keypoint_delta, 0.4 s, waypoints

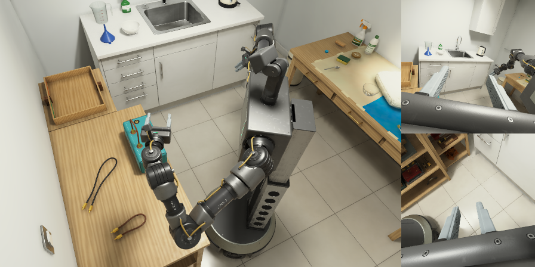R 314 1309 1641, -64 77 0, 0 0 100, 30. L -133 872 771, 3 4 100, 100 0 -3, 71. Base. Camera 1428, 3 78 62, 100 -4 0

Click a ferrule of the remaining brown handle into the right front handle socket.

R500500500 L457508495398467508492509485 B500500499
